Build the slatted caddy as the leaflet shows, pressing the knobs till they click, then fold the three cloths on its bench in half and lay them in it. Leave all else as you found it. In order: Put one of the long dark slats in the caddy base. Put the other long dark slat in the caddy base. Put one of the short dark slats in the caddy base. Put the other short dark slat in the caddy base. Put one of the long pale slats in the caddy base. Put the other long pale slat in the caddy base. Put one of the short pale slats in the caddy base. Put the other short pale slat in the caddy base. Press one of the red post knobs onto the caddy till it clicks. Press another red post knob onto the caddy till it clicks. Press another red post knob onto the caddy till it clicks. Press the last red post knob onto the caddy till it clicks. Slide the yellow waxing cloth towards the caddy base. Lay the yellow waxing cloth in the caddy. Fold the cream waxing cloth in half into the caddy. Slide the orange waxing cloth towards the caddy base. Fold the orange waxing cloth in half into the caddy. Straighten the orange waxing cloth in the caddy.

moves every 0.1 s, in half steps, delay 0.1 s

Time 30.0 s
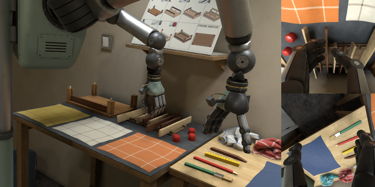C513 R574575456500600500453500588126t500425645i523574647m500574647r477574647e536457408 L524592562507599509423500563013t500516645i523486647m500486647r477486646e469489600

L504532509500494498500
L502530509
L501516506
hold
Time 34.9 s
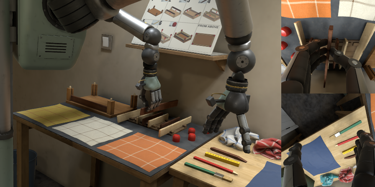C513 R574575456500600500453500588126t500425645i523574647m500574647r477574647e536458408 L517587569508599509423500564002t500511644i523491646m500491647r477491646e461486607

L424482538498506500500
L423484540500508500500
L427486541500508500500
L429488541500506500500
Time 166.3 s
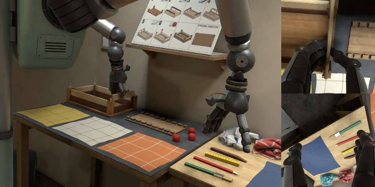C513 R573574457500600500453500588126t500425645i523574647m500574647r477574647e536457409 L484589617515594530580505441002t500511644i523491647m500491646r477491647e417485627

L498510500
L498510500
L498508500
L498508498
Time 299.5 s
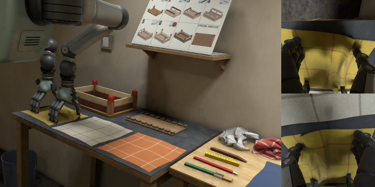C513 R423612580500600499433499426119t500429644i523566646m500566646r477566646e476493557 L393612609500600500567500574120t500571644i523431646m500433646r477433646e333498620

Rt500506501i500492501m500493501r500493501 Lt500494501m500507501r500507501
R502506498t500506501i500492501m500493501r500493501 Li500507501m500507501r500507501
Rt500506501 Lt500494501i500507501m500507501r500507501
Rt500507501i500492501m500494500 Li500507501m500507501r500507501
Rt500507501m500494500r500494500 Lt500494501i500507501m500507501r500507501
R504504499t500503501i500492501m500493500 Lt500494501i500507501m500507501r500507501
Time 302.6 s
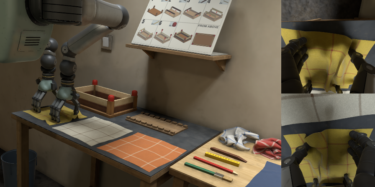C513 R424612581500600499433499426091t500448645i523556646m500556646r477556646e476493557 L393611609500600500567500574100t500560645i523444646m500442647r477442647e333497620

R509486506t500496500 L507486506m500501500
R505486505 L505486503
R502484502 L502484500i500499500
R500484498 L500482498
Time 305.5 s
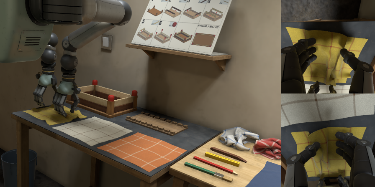C513 R425605580500600499433499426032t500475643i523524646m500524646r477525646e479488556 L393605610500600500566501575058t500539645i523464646m500463646r477464647e331494620

Rm500504501r500504501 Lm500499500
hold
hold
R500502498 L501502496
R500506498 L499506496
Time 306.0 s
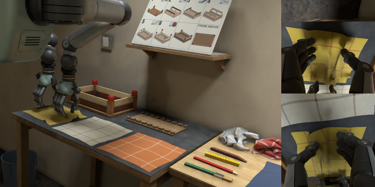C513 R425605580500600499433499426039t500471644i523528646m500528647r477528647e479488556 L393605610500600500566501575059t500539645i523462646m500462646r477462646e331494620

R500510498 L499510496
R500512498 L499512494
R501514496 L499514494
R501514496 L499514494
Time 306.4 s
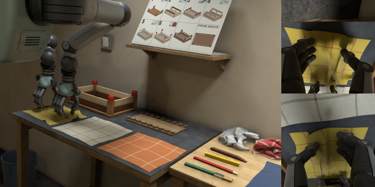C513 R425608581500600499433499426039t500471645i523528646m500528647r477528647e478490556 L392607609500600499566501575059t500539645i523462646m500462646r477462646e331495620

R500512498 L499512496
R500510498 L499510496
R498508498 L499508496500500502500
R499506496 L499506496
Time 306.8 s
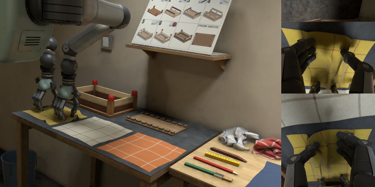C513 R425611581500600499433499426039t500471645i523528646m500528647r477528647e478493557 L392610609499600499566501575059t500539645i523462646m500462646r477462646e332498620

R501502496
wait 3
R500500498
R500502498 L500500498
R500504498 L500502498
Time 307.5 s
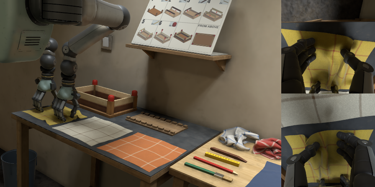C513 R424612580500600499433499426039t500471644i523528646m500528647r477528647e478493557 L392611608499600499566501575059t500539645i523462646m500462646r477462646e332498620

Rt500499501
hold
L500502498
L500504498t500501500
hold
L500502498t500502501
Ri500500501
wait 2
Rt500503500i500497500m500496500r500496500 Lt500497500i500503500m500503500r500503500
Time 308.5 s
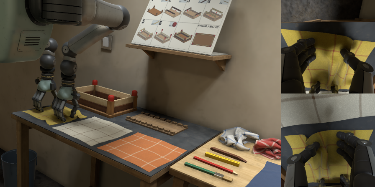C513 R424612580500600499433500426039t500471645i523528647m500528647r477528647e477493557 L392611608499600500566501575059t500539645i523462646m500462646r477462646e332498620

Rt500505500i500495500m500495500r500495500 Lt500495500i500505500m500505500r500505500
R502502498m500495500r500495500
Rt500505500i500494500m500495500r500495500 Lt500495500i500505500m500505500r500505500
Rt500505500m500495500r500495500 Lt500495500i500505500m500505500r500505500
Rt500505500i500499500m500495500r500495500 Lt500495500m500505500r500505500
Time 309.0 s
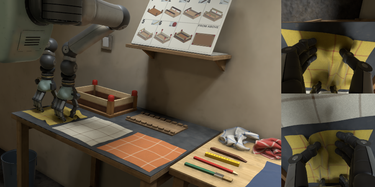C513 R424612580500600499433499426030t500475645i523527647m500523647r477522647e477493557 L392611608499600499566501575052t500536645i523466646m500466647r477465646e332498620

Rt500505500m500495500r500495500 Lt500495500i500505500m500505500r500505500
R502504498t500505500m500495500r500495500 Lt500495500i500505500m500505500r500505500
Rt500505500m500495500r500495500 Lt500494500m500505500r500505500
Rt500505500m500495500r500495500 Li500505500m500505500r500505500
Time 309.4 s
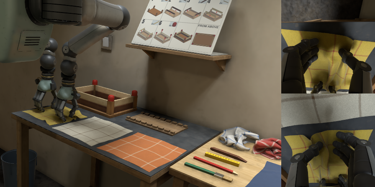C513 R424612580500600499433499426020t500480645i523527647m500518647r477517647e477493557 L392611609499600499566501575045t500534645i523471646m500471647r477468647e332498620

Rt500505500m500494500r500494500 Lt500494499i500505500m500505500r500505500
R504502501t500505500m500494500r500494500 Lt500494499m500505500r500505500
Rt500505500m500493500r500493500 L500504498t500494499i500505500m500505500r500505500
Rt500505500m500493499r500493499 Lt500495500i500505500m500505500r500505500
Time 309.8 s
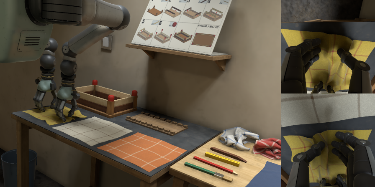C513 R424612580499600499433499425012t500484645i523526647m500514647r477515647e478493557 L392611608499600499566501575037t500530645i523475646m500475647r477472647e332498620

R504504501t500505500m500498499r500498499 Lt500495500m500505500r500505500
Rt500506500 Lt500496500i500505500m500506500r500505500
Rt500506500 L502502500t500495500i500505500r500506500
Rt500506500 Lt500495500i500505500m500501499
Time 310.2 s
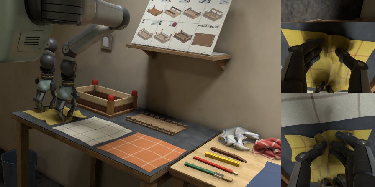C513 R424612580499600499433499426006t500490645i523526647m500514647r477511647e478493557 L392611608498600499566502575030t500525645i523480647m500477647r477474647e332498620

Rt500506499 Lt500495500i500505500m500501499r500506499
R502502498t500502499i500498500r500499500 L504502501t500495500i500505500r500506499
Rt500505497i500496499m500495498r500497499 Lt500495500i500505500r500502500
Rt500506497i500495499r500496499 Lt500495500i500505500
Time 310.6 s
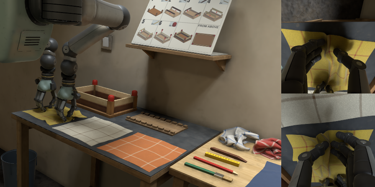C513 R425612581500600499433499426003t500493645i523527647m500514647r477512647e478493557 L392611608499600499566502575025t500521645i523485647m500478647r477477647e332498620

R500502498 Lt500495500i500506500r500499500
R500502498 Lt500495500i500501500
Lt500495500
R500504498 Lt500495500
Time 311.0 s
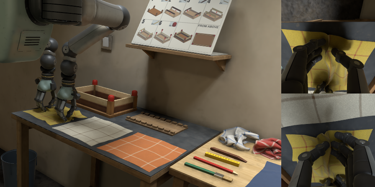C513 R424612580500600499433499426001t500495644i523523646m500514647r477508646e477493557 L392611608498600499566502575019t500515645i523486647m500478646r477478647e333498620

Lt500495500
Lt500495500
Lt500494500
R502502498 L500502498
Lt500494499
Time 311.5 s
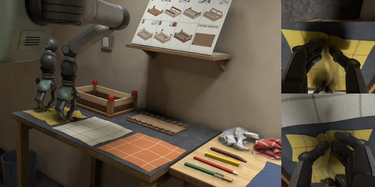C513 R424612580500600499433499426001t500495644i523523646m500514647r477508646e477493557 L392611608499600499566501575015t500510646i523485647m500478646r477478647e333498620

Lt500494499i500502499
Lt500494499
R500504498 Lt500495500
L500502498t500497498i500503499m500502499r500503499
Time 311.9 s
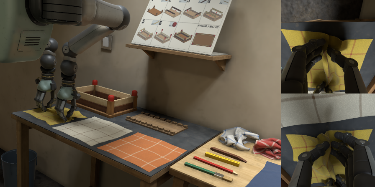C513 R424612580500600499433499426001t500495644i523523646m500514647r477508646e478493557 L392611608499600499566501575010t500505645i523485647m500478646r477478647e333498620

Lt500495497i500505499m500504499r500504499
R500502498 Lr500505499
L500502498
L502502500
Lm500502500
